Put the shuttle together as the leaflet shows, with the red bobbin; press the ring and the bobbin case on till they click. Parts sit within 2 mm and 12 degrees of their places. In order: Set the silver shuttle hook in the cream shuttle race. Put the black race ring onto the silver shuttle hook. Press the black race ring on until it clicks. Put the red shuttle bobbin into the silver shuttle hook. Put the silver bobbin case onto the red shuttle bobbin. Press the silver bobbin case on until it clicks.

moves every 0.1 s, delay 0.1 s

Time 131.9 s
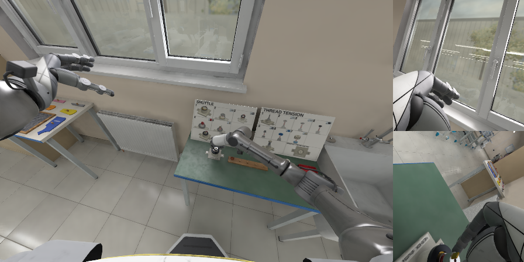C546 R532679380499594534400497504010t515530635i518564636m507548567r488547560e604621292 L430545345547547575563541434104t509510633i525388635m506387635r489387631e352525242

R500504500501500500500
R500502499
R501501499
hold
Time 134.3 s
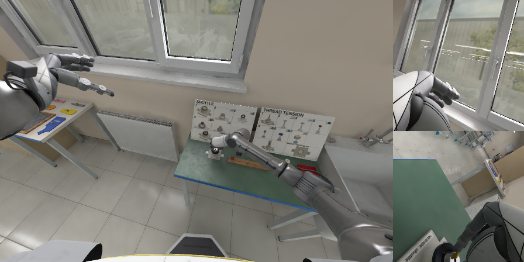C546 R531683381499594535400497504013t515528634i518566636m507548567r488547560e603622292 L430545345547547575563541434104t509510633i525388635m506387635r489387631e352525242

R501496499t499497500i499503500
R501495499t499495500i499508500m500499503r500499503
R502495499t500497500m500499508r501497506
Rt500500499m500500506r501498508
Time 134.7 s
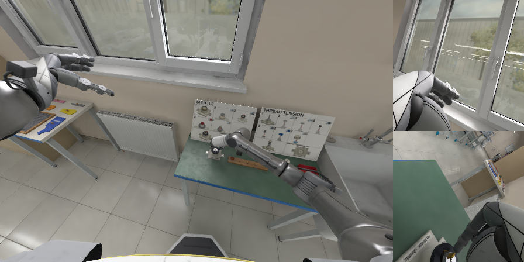C546 R532681381499594535400497504020t514524635i517572636m507547570r489545563e604622292 L430545345547547575563541434104t509510633i525388635m506387635r489387631e352525242

R501498500t501502500m500500503r501498507
Rt501503500m500498504r500500505
Rm500498505r500500503
R500499498500501500500i500496500m500500506r500500502
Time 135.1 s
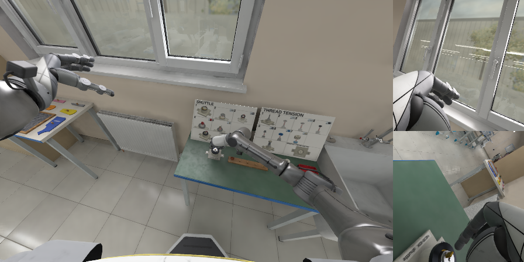C546 R532681381499594534400497504017t515527634i516574636m507545577r489544570e604622292 L430546345547547575563541434104t509510633i525388635m506387635r489387631e352525242

R500499498500503500500t501504500i500493500
R501499499500505500500t501505500
R501499500500506500500t501505500i501493499
R501499499500507501500t501504500i501493499
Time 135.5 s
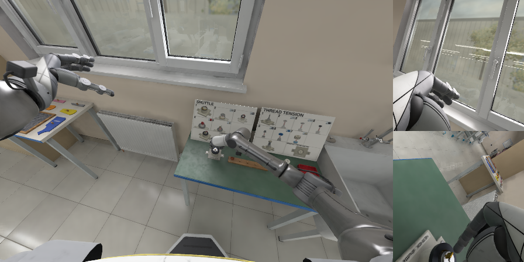C546 R532681381501594534401498511009t515532634i517567636m507547580r489543571e603623291 L430545345547547575563541434104t509510633i525388635m506387635r489387631e352525242

R501499499500508501500t501504500i501494500
R501499499500509500500t501504500i500496500
R500499499500508500500t501504500i500496500
R500500499500506500500t501504500i500495500
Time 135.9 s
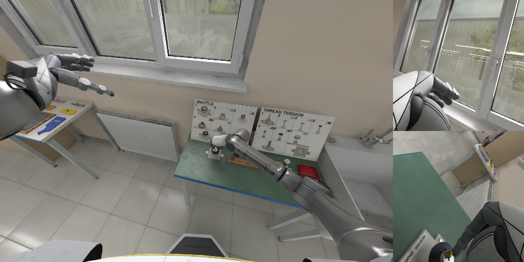C546 R532681381505594533403497523001t516536634i517561636m507547580r489543571e601626288 L430545345547547575563541434104t509510633i525388635m506387635r489387631e352525242

R501501499t501504500i501495500
R501502499t501504500i501495500
R501504499t501504500
R501506499t501504500i500499499
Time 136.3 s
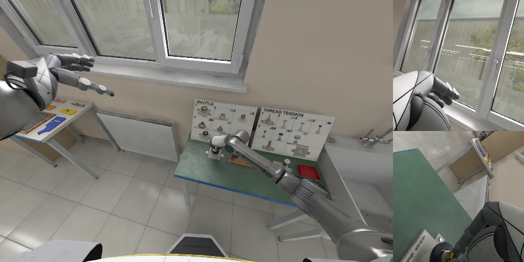C546 R532681381506594533403497525000t517540635i518556636m507547580r489543571e601627288 L430545345547547575563541434104t509510633i525388635m506387635r489387631e352525242

R501508498t500502500i500499500
R502510498t501505498i501494498m500500499r500500499
R502511499t501506498i501493498m500500497r500500497
R502512499m500500496
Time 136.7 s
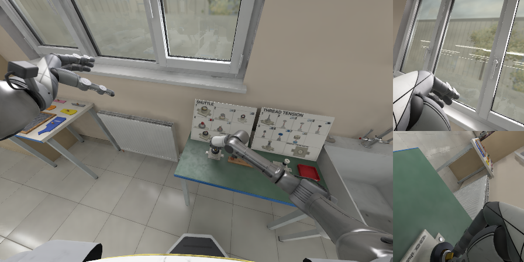C546 R532682382506594534403497525000t517540634i518556636m507547579r489543570e600628289 L430546345547547575563541434104t509510633i525388635m506387635r489387631e352525243

R502509498r500500497
R502507498m500500497r500500497
R502504498m500500497r500500497
R502502498
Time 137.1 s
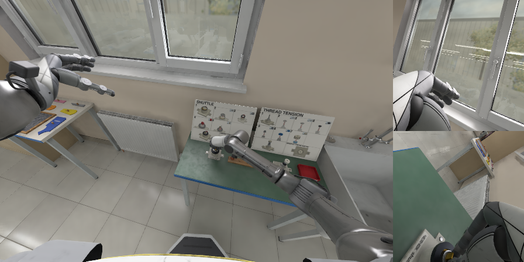C546 R532682382506594533403497525000t517540634i518556636m507547575r490543566e601627288 L430546345547547574563541434104t509510633i525388635m506387635r489387631e352525243

Rm500500497r500501498
hold
hold
hold
